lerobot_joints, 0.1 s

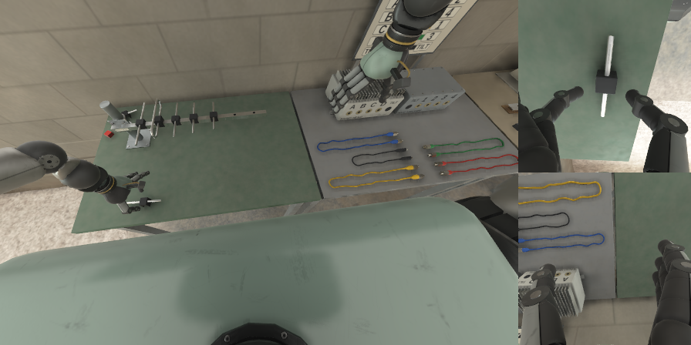R joints -30 131 35 113 -72 30 51, 473 -347 347, 0 0 -100, 0 100 0, 126, tips 0 -75 145, 23 74 147, 0 74 147, -23 74 147. L joints 92 80 -120 116 -62 -12 120, 376 423 61, 3 -1 -100, -100 5 -3, 55, tips 0 37 145, 23 -102 129, 0 -35 146, -23 -102 129. Torso joints 846. Base. Camera 115 -8 701, 43 -6 -90, -14 -99 0
{"right_j1.pos": -30.4, "right_j2.pos": 130.8, "right_j3.pos": 35.1, "right_j4.pos": 113.1, "right_j5.pos": -72.2, "right_j6.pos": 30.0, "right_j7.pos": 50.8, "right_grip.pos": 100, "right_thumb_x.pos": 0.0, "right_thumb_y.pos": -75.3, "right_thumb_z.pos": 145.1, "right_index_x.pos": 23.0, "right_index_y.pos": 73.6, "right_index_z.pos": 146.7, "right_middle_x.pos": 0.0, "right_middle_y.pos": 73.6, "right_middle_z.pos": 146.7, "right_ring_x.pos": -23.0, "right_ring_y.pos": 73.6, "right_ring_z.pos": 146.7, "left_j1.pos": 92.0, "left_j2.pos": 79.7, "left_j3.pos": -120.3, "left_j4.pos": 115.6, "left_j5.pos": -62.1, "left_j6.pos": -11.8, "left_j7.pos": 120.0, "left_grip.pos": 43, "left_thumb_x.pos": 0.0, "left_thumb_y.pos": 37.2, "left_thumb_z.pos": 144.7, "left_index_x.pos": 23.0, "left_index_y.pos": -102.1, "left_index_z.pos": 129.0, "left_middle_x.pos": 0.0, "left_middle_y.pos": -35.3, "left_middle_z.pos": 146.1, "left_ring_x.pos": -23.0, "left_ring_y.pos": -102.4, "left_ring_z.pos": 129.0, "t1.pos": 845.9, "forward.pos": 0.0, "left.pos": 0.0, "turn_left.pos": 0.0}

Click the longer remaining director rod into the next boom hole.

{"right_j1.pos": -30.4, "right_j2.pos": 130.7, "right_j3.pos": 35.1, "right_j4.pos": 113.2, "right_j5.pos": -72.2, "right_j6.pos": 30.0, "right_j7.pos": 50.8, "right_grip.pos": 100, "right_thumb_x.pos": 0.0, "right_thumb_y.pos": -75.3, "right_thumb_z.pos": 145.1, "right_index_x.pos": 23.0, "right_index_y.pos": 73.6, "right_index_z.pos": 146.8, "right_middle_x.pos": 0.0, "right_middle_y.pos": 73.6, "right_middle_z.pos": 146.8, "right_ring_x.pos": -23.0, "right_ring_y.pos": 73.6, "right_ring_z.pos": 146.8, "left_j1.pos": 89.1, "left_j2.pos": 78.4, "left_j3.pos": -121.1, "left_j4.pos": 113.8, "left_j5.pos": -58.4, "left_j6.pos": -12.9, "left_j7.pos": 118.9, "left_grip.pos": 27, "left_thumb_x.pos": 0.0, "left_thumb_y.pos": 25.2, "left_thumb_z.pos": 144.7, "left_index_x.pos": 23.0, "left_index_y.pos": -101.8, "left_index_z.pos": 129.5, "left_middle_x.pos": 0.0, "left_middle_y.pos": -24.3, "left_middle_z.pos": 146.1, "left_ring_x.pos": -23.0, "left_ring_y.pos": -102.5, "left_ring_z.pos": 128.9, "t1.pos": 845.9, "forward.pos": -0.1, "left.pos": 0.0, "turn_left.pos": 0.0}
